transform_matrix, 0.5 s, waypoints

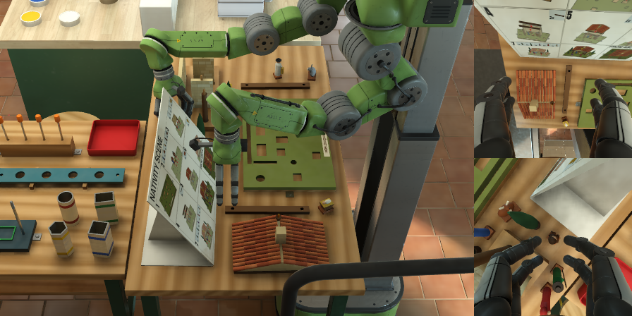R 564 -55 89, -21 24 -95, 77 64 -1, 34, tips 18 -25 146, 18 25 146, -18 25 146, -18 -25 146. L 408 299 208, 0 0 -100, 0 -100 0, 126, tips 18 74 147, 18 -74 147, -18 -74 147, -18 74 147. Base. Camera 392 1378 1383, -1 -70 -71, -100 0 1
right matrix: -0.602 0.772 -0.205 0.564 0.734 0.636 0.241 -0.055 0.316 -0.006 -0.949 0.089; gripper: 0.034; thumb: 0.018 -0.025 0.146; index: 0.018 0.025 0.146; middle: -0.018 0.025 0.146; ring: -0.018 -0.025 0.146
left matrix: 1.000 0.000 -0.001 0.408 0.000 -1.000 0.000 0.299 -0.001 0.000 -1.000 0.208; gripper: 0.126; thumb: 0.018 0.074 0.147; index: 0.018 -0.074 0.147; middle: -0.018 -0.074 0.147; ring: -0.018 0.074 0.147
base: 0.000 0.000 0.000

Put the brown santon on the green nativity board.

right matrix: -0.604 0.771 -0.203 0.564 0.734 0.637 0.236 -0.055 0.311 -0.006 -0.950 0.041; gripper: 0.032; thumb: 0.018 -0.023 0.146; index: 0.018 0.023 0.146; middle: -0.018 0.023 0.146; ring: -0.018 -0.023 0.146
left matrix: 1.000 0.000 -0.001 0.408 0.000 -1.000 -0.001 0.299 -0.001 0.001 -1.000 0.208
